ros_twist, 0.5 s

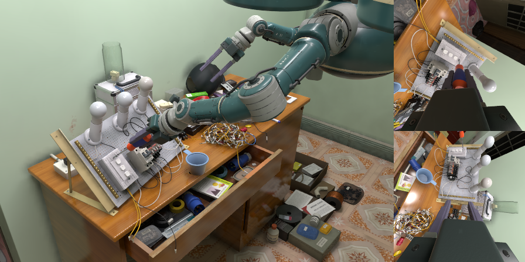R 439 96 431, 44 57 -69, 75 19 63, 42. L 397 465 340, 75 15 -64, 38 70 60, 25. Camera -317 1025 909, 56 -65 -51, -75 -66 0

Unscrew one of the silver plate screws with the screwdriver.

right_twist: {linear: {x: 0.000, y: 0.000, z: 0.000}, angular: {x: 0.00, y: 0.00, z: 0.00}}
right_gripper: {position: 0.042}
left_twist: {linear: {x: 0.002, y: 0.002, z: 0.002}, angular: {x: 1.64, y: 0.33, z: -1.46}}
left_gripper: {position: 0.000}
